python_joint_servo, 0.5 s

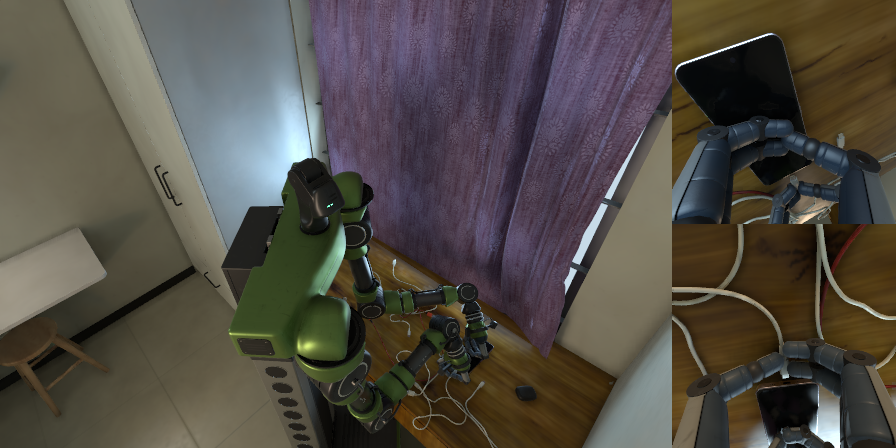R joints -49 9 90 -37 -99 -93, 409 71 5, -4 5 -100, -72 69 6, 0, tips 0 -9 129, 12 7 131, -12 10 131. L joints 8 1 94 57 -84 105, 502 146 10, 6 -31 -95, 37 -87 31, 0, tips 0 7 127, 12 0 126, -12 -2 128. Torso joints 598. Base. Camera 192 -611 1279, -15 76 -64, 99 11 -9
right.servo_j([-0.852, 0.152, 1.578, -0.644, -1.721, -1.625])
right.gripper.move(0.000)
right.move_thumb(0.000, -0.009, 0.129)
right.move_index(0.012, 0.007, 0.131)
right.move_middle(-0.012, 0.010, 0.131)
left.servo_j([0.147, 0.019, 1.642, 0.996, -1.458, 1.831])
left.gripper.move(0.000)
left.move_thumb(0.000, 0.007, 0.127)
left.move_index(0.012, 0.000, 0.126)
left.move_middle(-0.012, -0.002, 0.128)
torso.move(0.598)
base.move(0.000, 0.000, 0.000)

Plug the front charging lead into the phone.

right.servo_j([-0.851, 0.190, 1.527, -0.643, -1.726, -1.598])
right.move_thumb(0.000, 0.007, 0.117)
right.move_index(0.012, -0.004, 0.124)
right.move_middle(-0.012, -0.005, 0.122)
left.servo_j([0.155, 0.022, 1.582, 1.031, -1.439, 1.789])
left.move_thumb(0.000, 0.008, 0.128)
left.move_index(0.012, -0.007, 0.130)
left.move_middle(-0.012, -0.004, 0.130)
torso.move(0.596)
